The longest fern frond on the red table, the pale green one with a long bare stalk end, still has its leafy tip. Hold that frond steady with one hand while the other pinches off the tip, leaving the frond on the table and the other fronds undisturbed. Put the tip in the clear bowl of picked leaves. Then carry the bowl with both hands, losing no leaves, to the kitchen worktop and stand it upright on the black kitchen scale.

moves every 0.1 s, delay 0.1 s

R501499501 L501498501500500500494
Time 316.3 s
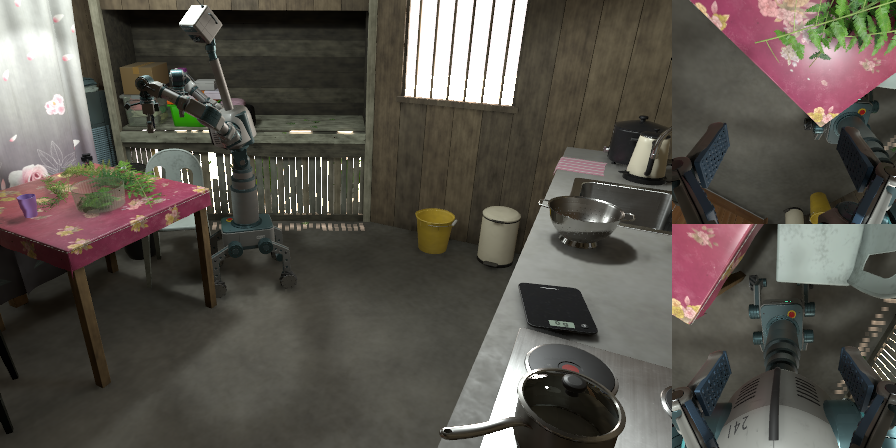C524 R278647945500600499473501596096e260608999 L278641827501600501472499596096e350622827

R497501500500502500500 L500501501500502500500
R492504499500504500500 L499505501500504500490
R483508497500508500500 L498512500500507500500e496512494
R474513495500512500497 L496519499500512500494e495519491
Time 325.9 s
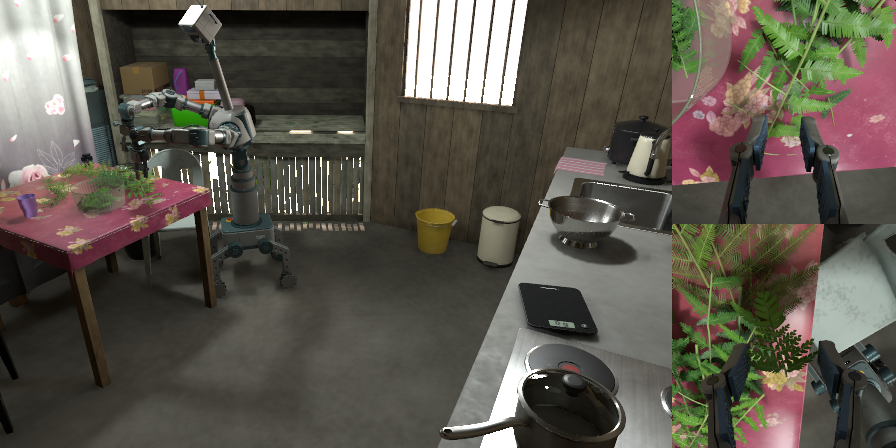C524 R204690927487599503533502594063e246631999 L251700840492600504555501583031e334644821

R511492498501484503500 L485488528502484503500
R511492498500484504500 L485487528502483503500e483489509
R512493499500483504500e502494505 L485486528503483504500e484488510
R512493499501483503500 L485487528503483504500e483490510
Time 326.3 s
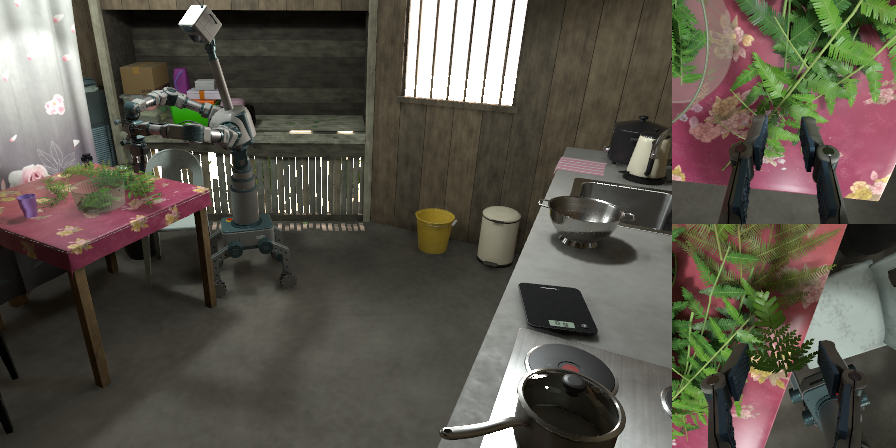C524 R209687926481598499508502600063e247628999 L244696852486599505532500595031e328639824

R511493498501483503500 L485487528503483504503e482490511
R510493498500484503500 L485487528503484503500
R510493499500485503500 L485487529503484503500
R508495500500488502500 L486487529502483503500
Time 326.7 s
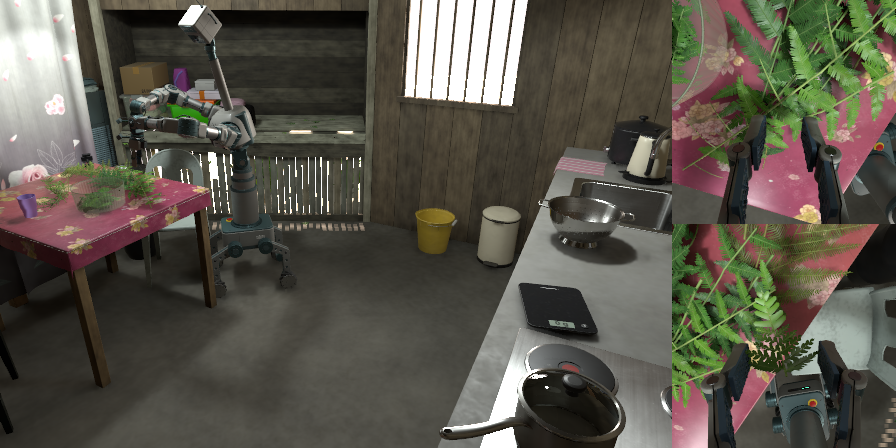C524 R213685925477597495483501598063e248626999 L237690864480598504507497600034e321634829

R506497500500493501500 L486487528502483504500
R503498501500497501500 L485488527503484504500e481488517
L487489524503485503500
R501498501 L491491518502489502500
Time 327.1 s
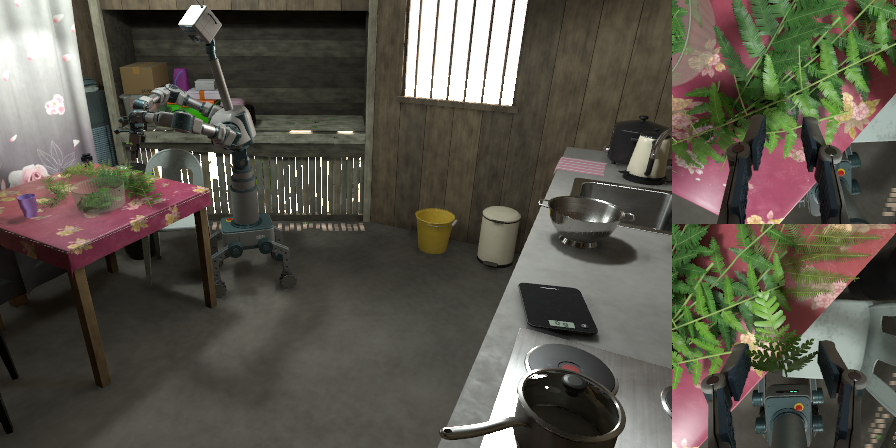C524 R215684924475597493473500596063e248626999 L230686876475597502482493598034e314628836

L494494513501493502500
L497496507
hold
L502498501500500500500
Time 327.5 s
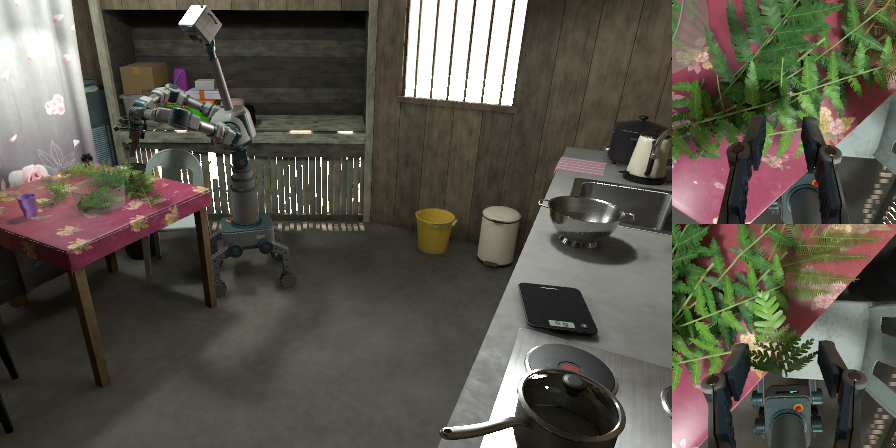C524 R215684924475597493473500596063e248626999 L227684880473596501473492596034e312627838

hold
L501498501
hold
R500498501
hold
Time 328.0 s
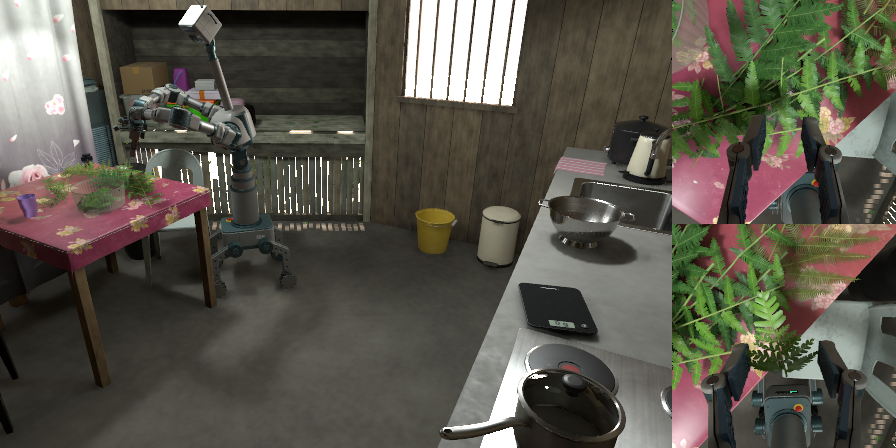C524 R215684924475597493473500596063e248626999 L227684880473596501473491596034e312627838

R500499501
hold
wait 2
B498501498
B492502492
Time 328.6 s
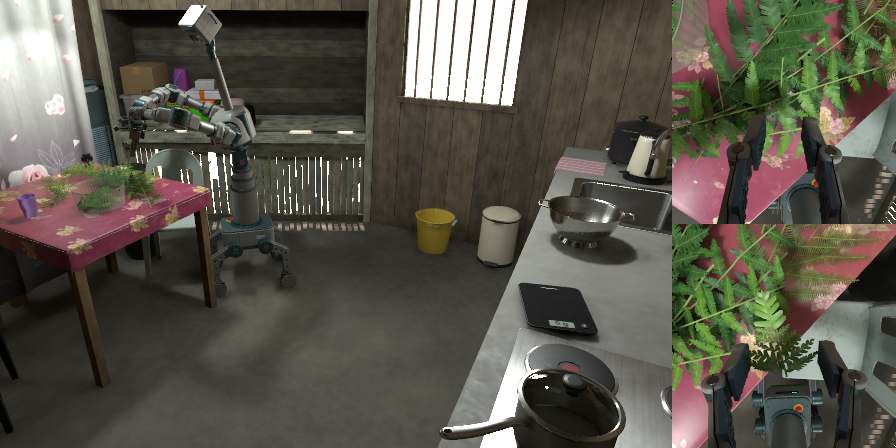C524 R215684924475597493473500596063e248626999 L227684880473596501473491596034e312627838

B484505483
B475508473
B467511465
B460514457
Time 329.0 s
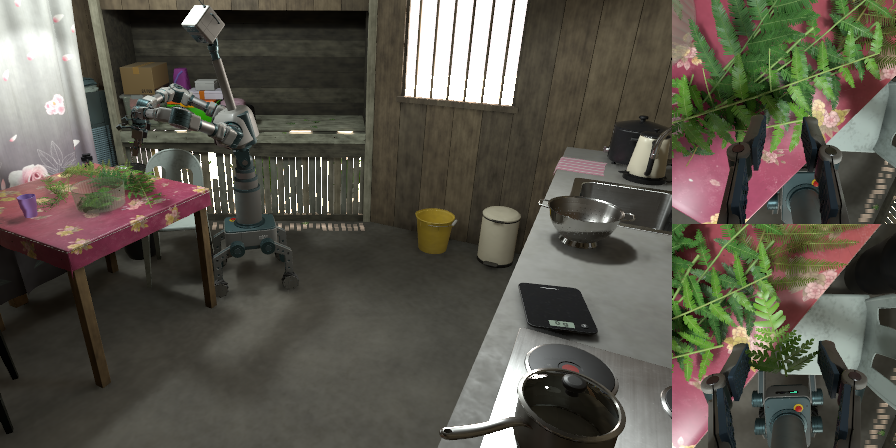C524 R221684933475597494479500598063e263626999 L231684888473596503479492597034e313627841

B453517450
B447519444
B443520439
B440522434
